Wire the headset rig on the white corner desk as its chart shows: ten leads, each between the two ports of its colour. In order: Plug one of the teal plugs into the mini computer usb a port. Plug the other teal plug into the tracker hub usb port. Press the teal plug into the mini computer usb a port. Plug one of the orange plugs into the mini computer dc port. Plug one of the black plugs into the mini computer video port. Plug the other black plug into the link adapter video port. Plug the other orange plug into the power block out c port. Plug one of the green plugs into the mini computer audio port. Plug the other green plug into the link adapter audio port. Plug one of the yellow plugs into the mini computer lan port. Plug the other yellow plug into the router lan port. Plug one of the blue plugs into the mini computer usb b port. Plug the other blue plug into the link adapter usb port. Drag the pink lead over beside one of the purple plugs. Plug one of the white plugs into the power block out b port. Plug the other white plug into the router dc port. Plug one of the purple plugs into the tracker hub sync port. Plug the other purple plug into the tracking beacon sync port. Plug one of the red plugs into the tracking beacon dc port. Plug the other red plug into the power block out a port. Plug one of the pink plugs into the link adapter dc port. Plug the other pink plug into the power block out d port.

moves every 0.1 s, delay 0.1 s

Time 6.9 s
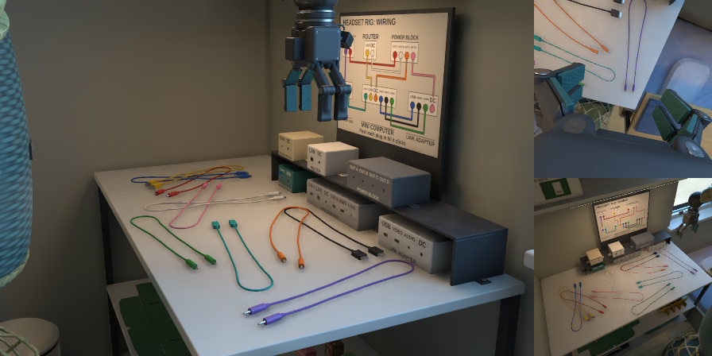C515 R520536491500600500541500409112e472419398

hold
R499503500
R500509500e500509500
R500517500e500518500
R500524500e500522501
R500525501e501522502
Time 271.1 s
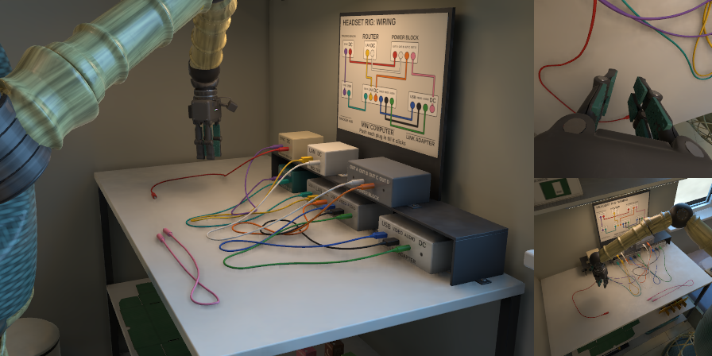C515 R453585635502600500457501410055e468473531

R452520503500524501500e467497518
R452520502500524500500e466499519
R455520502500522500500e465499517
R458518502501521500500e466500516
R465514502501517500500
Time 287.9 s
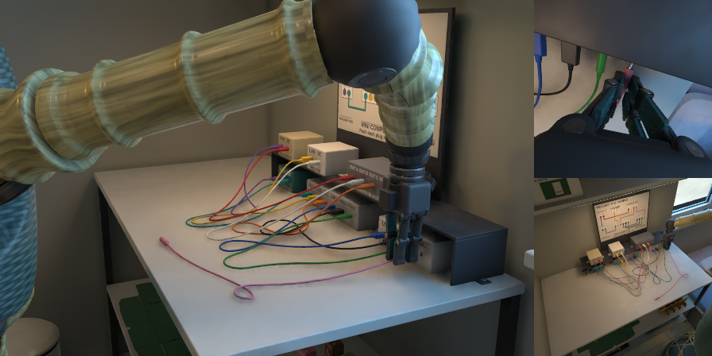C515 R565604504500600500540500409010e525500400

R506500504
R507500504
R508500504
R507500505
R504500504500500499500
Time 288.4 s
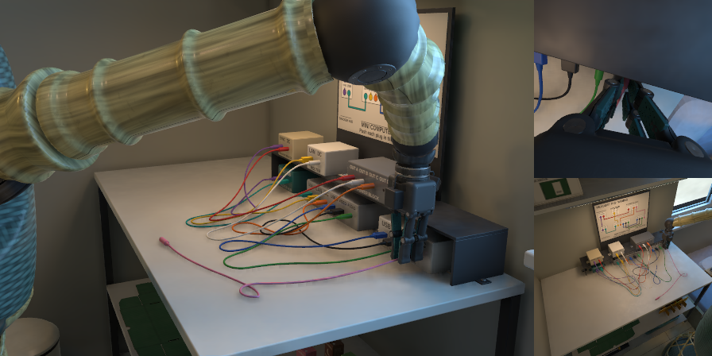C515 R568604505500600500540500408010e526500403

R504500503
R504500503
hold
R501500502
R499500501
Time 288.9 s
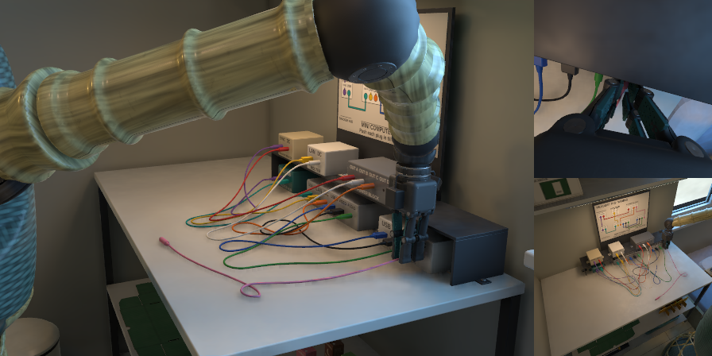C515 R568604505500600499540499408011e526500403

R498500501
R498500500
hold
hold
R499500500500500501510
hold
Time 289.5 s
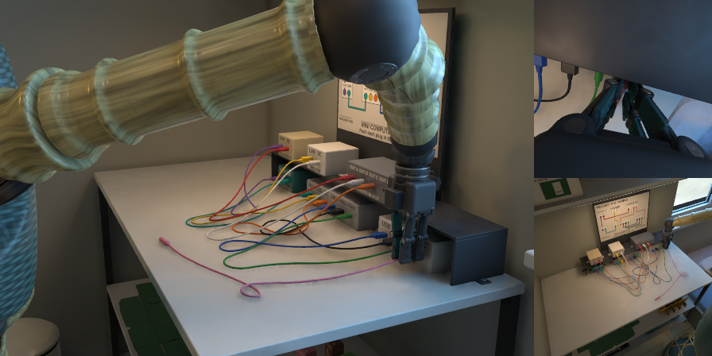C515 R568604505501600500540500408011e526500402

hold
hold
R496493500500499500500
R492483498e496498490
R483478495500495500500e494498483
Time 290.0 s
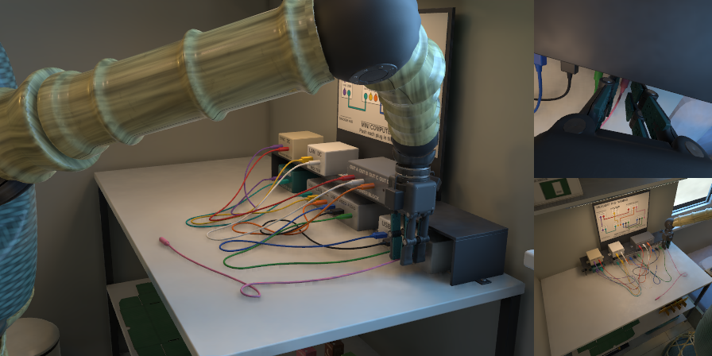C515 R567602505500600500541500409021e525499400

R470479492500489500500e492500477
R459482492500484500500
R452485496500480500500
R448488502500478500500
R447492509499478500500e497495496
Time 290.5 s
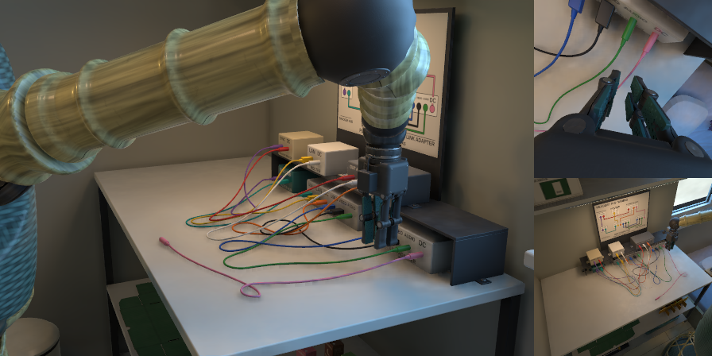C515 R547593501501600501563500423021e520498389

R447495514499478501537e501495506
R447497517500478501500
R448499519500479501500
R449499521500479500500e504486524
R449499522500479500500e504486528
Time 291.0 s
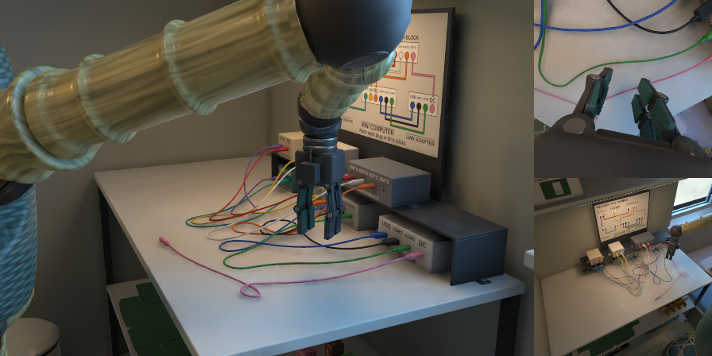C515 R519591509502600501588499453058e521493397

R449501522500479501500e505487530
R449501522500479501500e504485536
R449502522500479501500e504486538
R449503523501480501500e503487541
R449504523501480501500e503488544
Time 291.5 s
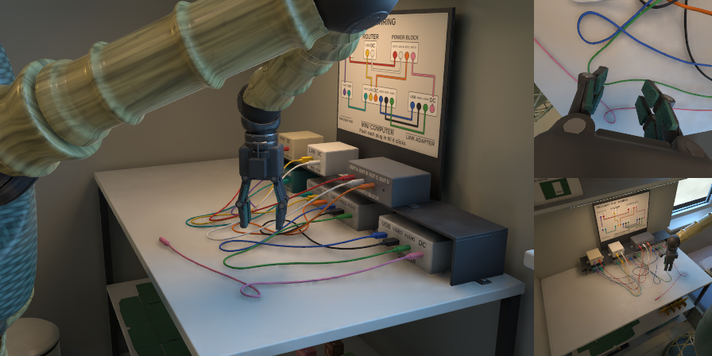C515 R492591520502600501600498491058e523485416

R449506522501479501500e502491547
R449508522500479501500e501492551
R450510522500479501500e498493555
R450511522500479501500e497495557
R452511521501480501500e495498555
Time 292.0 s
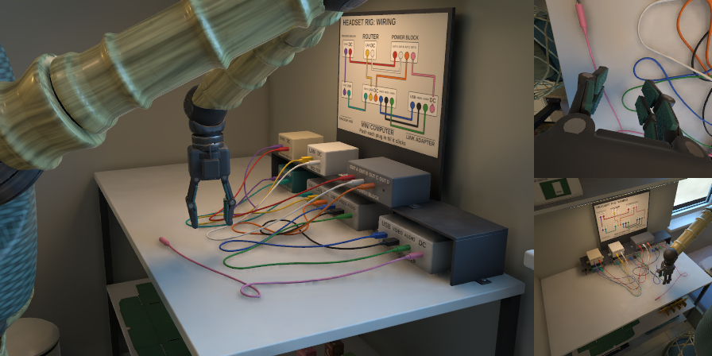C515 R465595531501600501596498529058e522480445

R456512520501481501500e494500553
R463511516501484501500e494502545
R472508512500489501500
R482505508500493501500
R492502504
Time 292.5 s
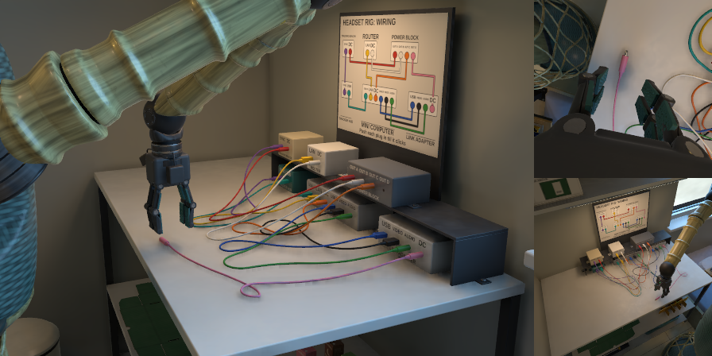C515 R446600539501600501584499554058e518479467

hold
hold
hold
R501511500500500501466
R501521500500501500500e504514509
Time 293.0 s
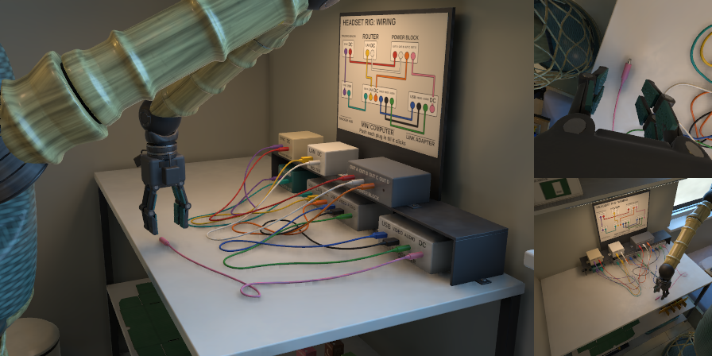C515 R445601539500600502583499556058e518480468

R501523500
R501519501
R500513500
R499508500
R500504500
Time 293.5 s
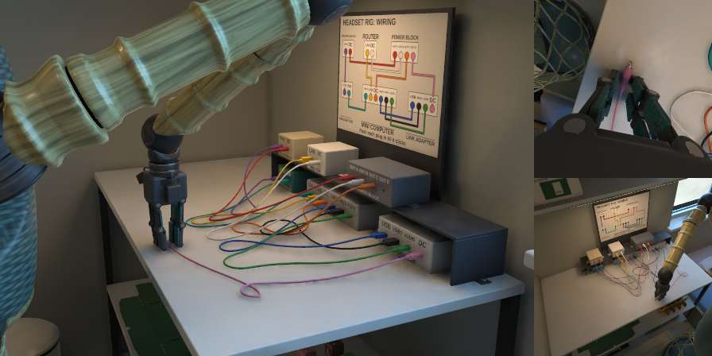C515 R445610539500600501584499555024e519485473

hold
hold
R500503500501500501490
R500503500501500501490
R500504500501500500490
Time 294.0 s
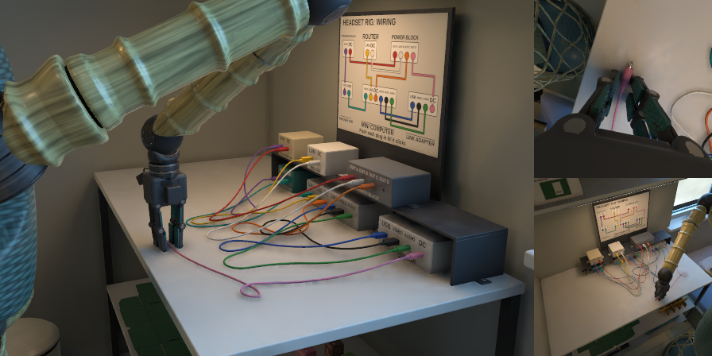C515 R445611539500600501584500555015e519485472

R500503500500500500486
hold
hold
R500496500501500500500
R501485500e500493490
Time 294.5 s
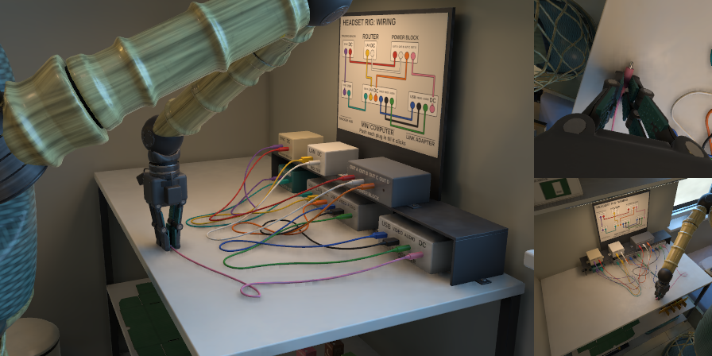C515 R445611539500600501584500555011e519485472

R506474499500503500500e501488479
R513469496500507500500e501486469
R524471492500511500500e503488458
R536475488500516500500e505492449
R544479486499520500500e505496446
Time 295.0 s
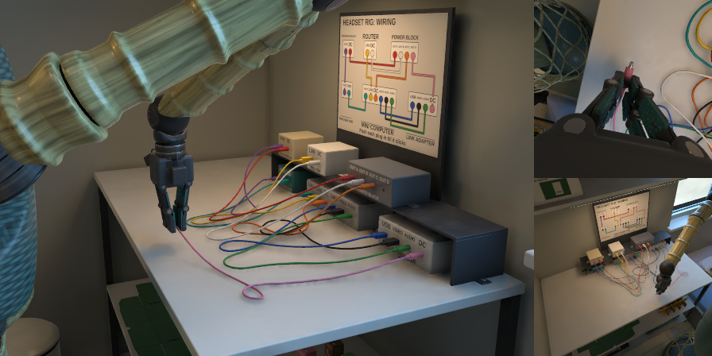C515 R453597537500600502590499544011e521479453

R547481485499521500500e503498447
R547481486499522500500e501500450
R547481486499522499500e499500454
R548482486499522499500e498502457
R548483487499523499500e497503461
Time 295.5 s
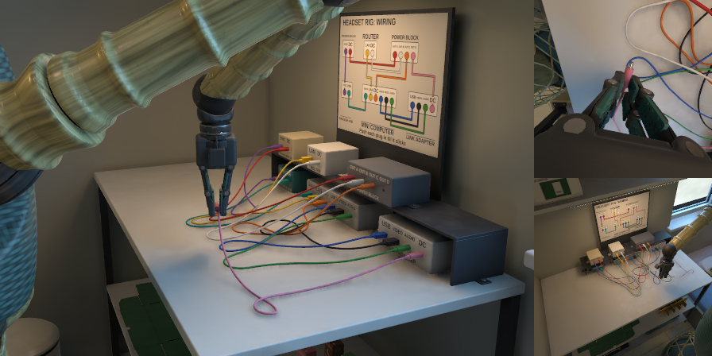C515 R479587529500600502600500505011e522480425

R549484490499525499500e497503467
R550485492499526499500e497503474
R551487495499527499500e497501481
R552490498499529500500e498501488
R553492501499531500500e499500496
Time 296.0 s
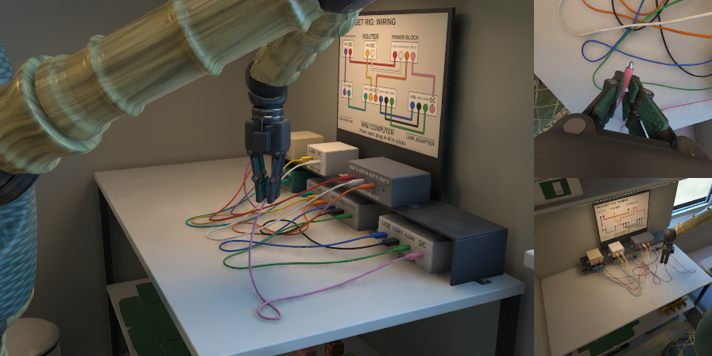C515 R506579525500600501591500459011e521482411

R553495504499532499500e500498503
R551497506499532499500e500497509
R549499508499531500500e501498512
R543502508499526500500e503500514
R536507507500519499500
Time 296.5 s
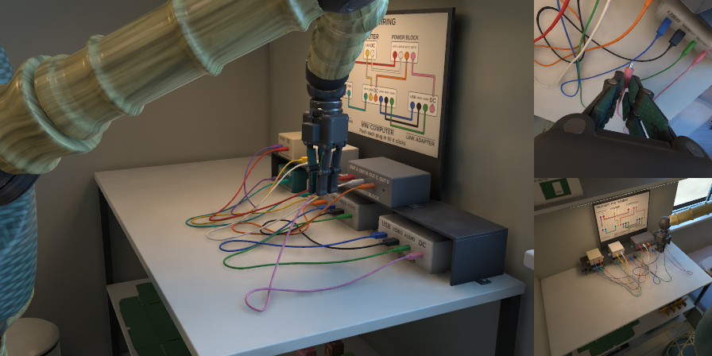C515 R533577528498600500553501415011e521482415

R528509508500512499500
R521507508
R514504507
hold
hold
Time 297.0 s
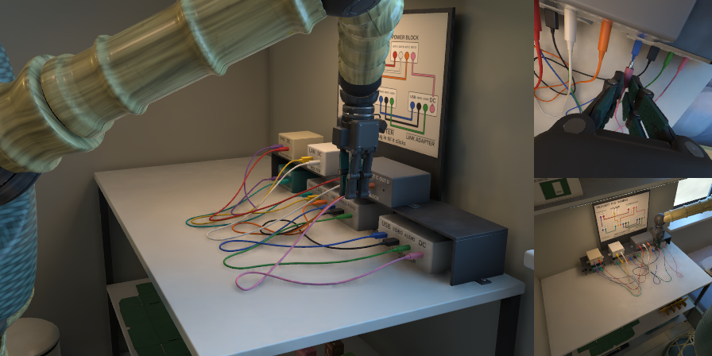C515 R545580532499600500540500408011e523483421

R499499500
hold
R503500502500500499500
R509500506e502503505
R511499507500500499500
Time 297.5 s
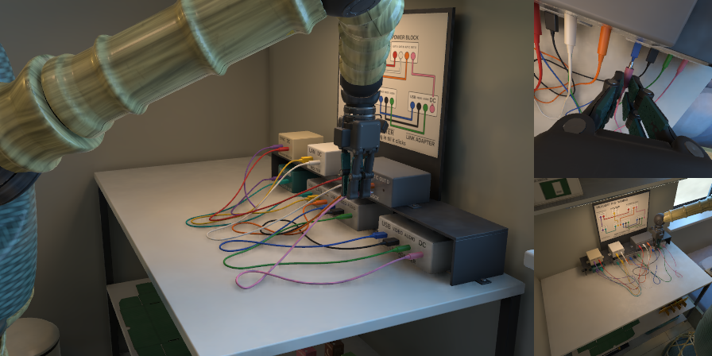C515 R546580532500600500540500409011e523483422

R511499506
R509499505501500499500
R507499504
R506500503
R506500503
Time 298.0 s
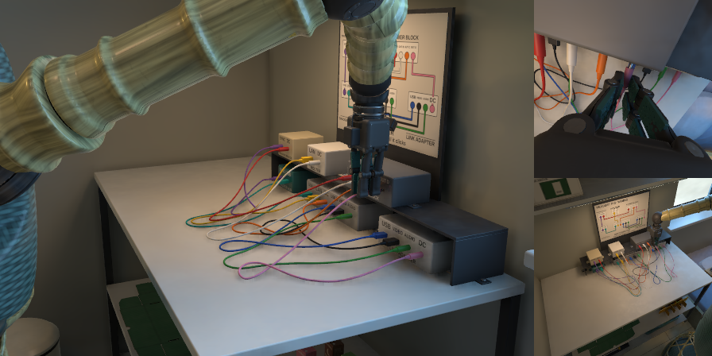C515 R552580535500600500540500408011e523484425

R506499504
R507499504
R508499504
hold
hold
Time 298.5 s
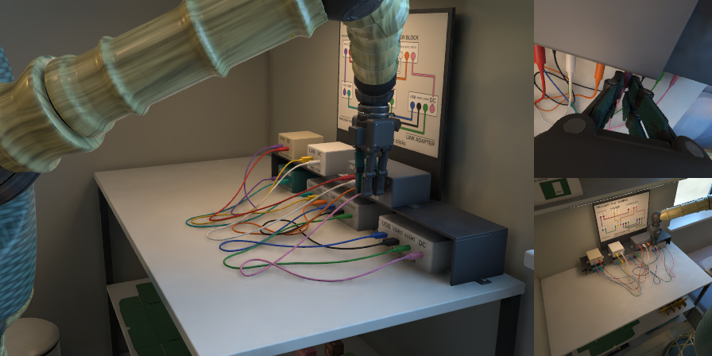C515 R554580536499600500540500408011e524484426

hold
R501500501
R498500500
hold
hold
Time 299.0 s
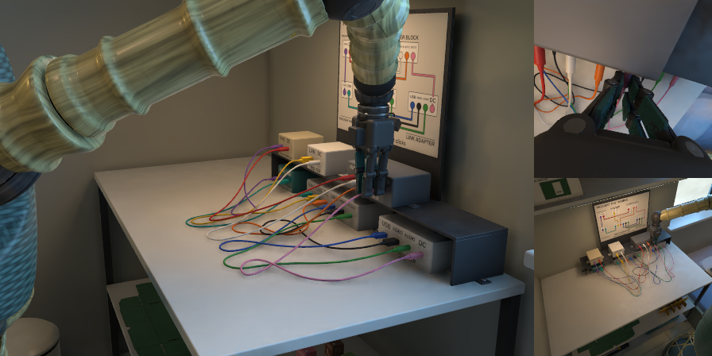C515 R554580536501600501540500409011e524483426

R498499501500500500510
hold
hold
hold
R499498499
R495489498e499498495
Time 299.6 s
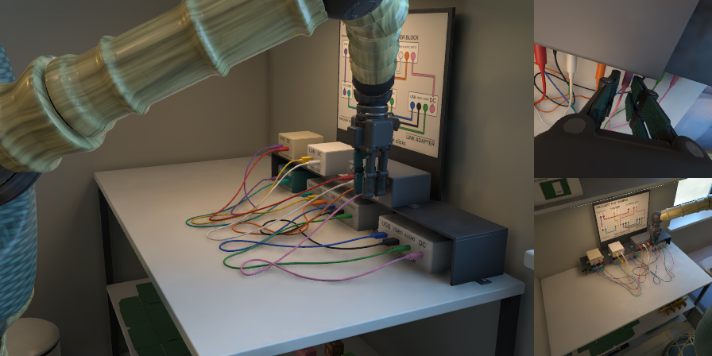C515 R553580536501600501540500409021e523483425

R489478496500500500540e496494490
R479472492500500500540e492489484
R470471487499500501540e490488479
R464468485500500501540e489487475
R460467484500500500519e488487474
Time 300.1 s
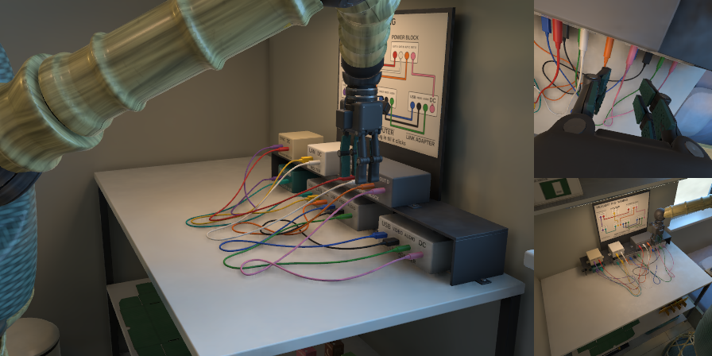C515 R543568531501600501540500408067e519478415

R458466483e487487474
R459467482e487489476
R462469484499500501500e487489478
R465472485e488491481
R472478489e491493486
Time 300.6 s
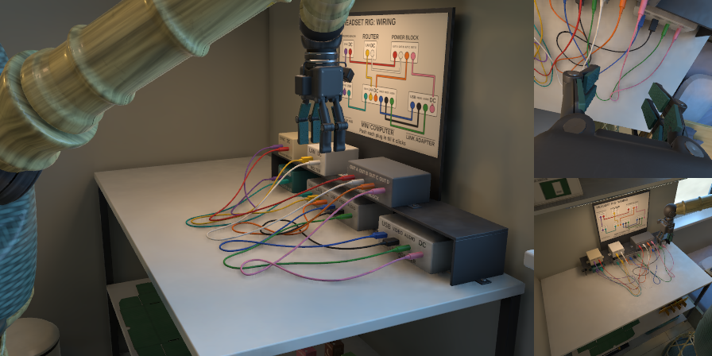C515 R522551522501600501540500408080e512472402

R481484492
R490492496
hold
hold
R500500501
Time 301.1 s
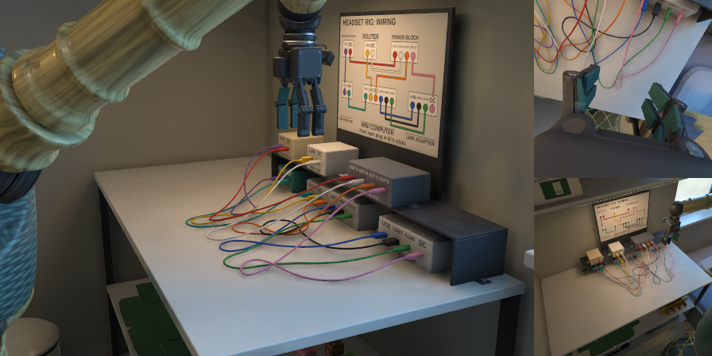C515 R516545518501600500540500408080e511470399

hold
hold
hold
hold
hold
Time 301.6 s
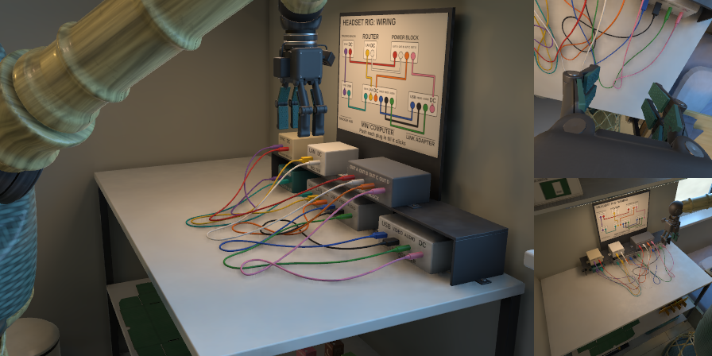C515 R516545519501600500540500408080e511470400

hold
hold
hold
hold
hold
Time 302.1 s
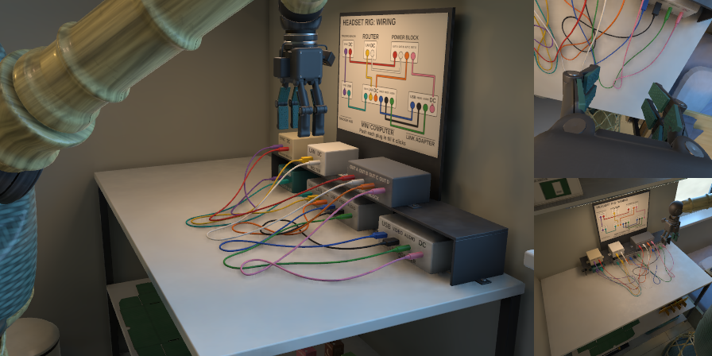C515 R516545519501600500540500408080e511470400

done
